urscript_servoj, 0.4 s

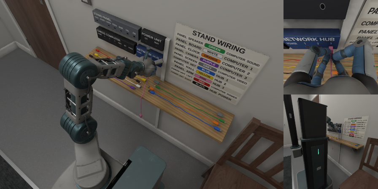R joints 36 59 10 123 -5 -9 130, 172 -625 927, 1 -82 -57, -72 39 -58, 9, tips 0 -13 158, 21 0 125, 0 14 159, -14 0 159. Torso joints 482. Base. Camera -240 56 1693, 36 -49 -80, -81 -59 0
servoj([0.6292, 1.0367, 0.1775, 2.1499, -0.0853, -0.1497, 2.2755])
rq_move(241)
set_thumb([0.000, -0.013, 0.158])
set_index([0.021, 0.000, 0.125])
set_middle([0.000, 0.014, 0.159])
set_ring([-0.014, 0.000, 0.159])
set_torso([0.482])
set_base([0.000, 0.000, 0.0000])

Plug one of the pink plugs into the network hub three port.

servoj([0.6334, 1.0281, 0.1964, 2.1325, -0.0827, -0.1607, 2.2780])
rq_move(255)
set_thumb([0.000, -0.014, 0.157])
set_middle([0.000, 0.005, 0.156])
set_ring([-0.004, 0.000, 0.155])
set_base([0.000, 0.000, -0.0001])
